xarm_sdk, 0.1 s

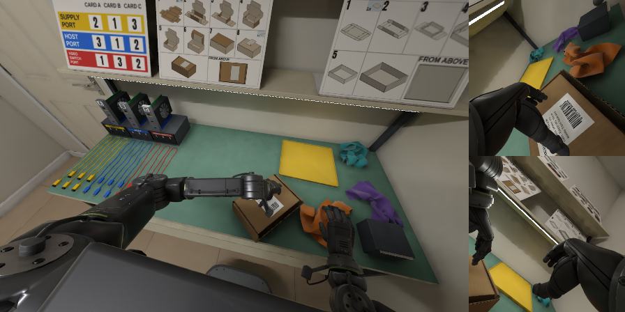R 350 -211 211, 77 0 -64, 64 -1 77, 40, tips 12 12 105, 18 65 105, 4 65 106, -10 66 102, -23 68 92. L 423 -59 113, 1 -1 -100, -74 67 -2, 81, tips 13 10 103, 18 -85 105, 4 -89 105, -11 -90 103, -23 -86 87. Base. Head 13 50. Camera 127 16 696, 63 15 -77, 23 -97 0
right.set_servo_cartesian([349.6, -211.1, 211.5, 129.9, -0.3, 89.7])
right.set_gripper_position(424)
right.move_thumb(12.1, 12.5, 104.8)
right.move_index(17.5, 65.4, 105.2)
right.move_middle(3.6, 65.3, 105.6)
right.move_ring(-10.2, 65.8, 102.4)
right.move_little(-23.3, 67.9, 92.2)
left.set_servo_cartesian([423.3, -58.5, 113.2, -179.0, 0.1, -132.0])
left.set_gripper_position(850)
left.move_thumb(12.8, 10.3, 103.3)
left.move_index(17.7, -85.4, 105.4)
left.move_middle(3.6, -89.3, 105.2)
left.move_ring(-10.6, -89.7, 102.5)
left.move_little(-23.4, -85.6, 87.0)
base.move(0.0, 0.0, 0.0)
head.move(13.2, 49.9)

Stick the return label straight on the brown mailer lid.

right.set_servo_cartesian([349.7, -211.2, 211.4, 129.9, -0.3, 89.7])
right.set_gripper_position(422)
right.move_thumb(12.2, 12.5, 104.9)
right.move_index(17.5, 65.5, 105.2)
right.move_ring(-10.1, 65.5, 102.3)
right.move_little(-23.3, 68.0, 92.2)
left.set_servo_cartesian([422.7, -57.6, 98.5, -179.0, 0.1, -132.0])
left.move_thumb(13.2, 11.1, 102.9)
left.move_index(18.8, -88.2, 104.3)
left.move_middle(3.4, -88.7, 105.2)
left.move_ring(-10.6, -89.9, 102.5)
left.move_little(-23.8, -86.9, 86.1)
base.move(-0.2, 0.0, 0.0)
